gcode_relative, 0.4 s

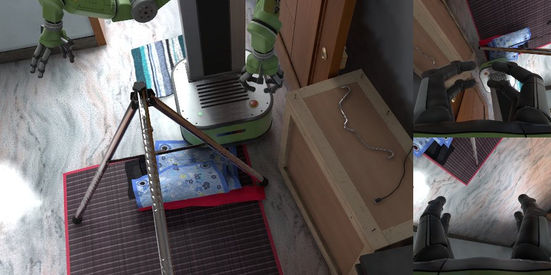R 216 -630 810, 22 -32 -92, 67 -64 38, 126, tips 18 -74 147, 18 74 147, -18 74 147, -18 -74 147. L 551 39 888, 1 -1 -100, -35 -94 1, 24, tips 18 23 131, 18 -18 131, -18 -18 131, -18 17 131. Camera 1465 -229 2064, -55 5 -84, 19 98 -6

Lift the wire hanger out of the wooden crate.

T2 G91 G1 X34.1 Y106.7 Z-32.9 A0.2 B0.1 C11.8 S17.0
T2 M100 (thumb) 0.0 -3.7 -1.7
T2 M100 (index) 0.0 3.9 -2.1
T2 M100 (middle) 0.0 3.8 -2.1
T2 M100 (ring) 0.0 -3.8 -2.1
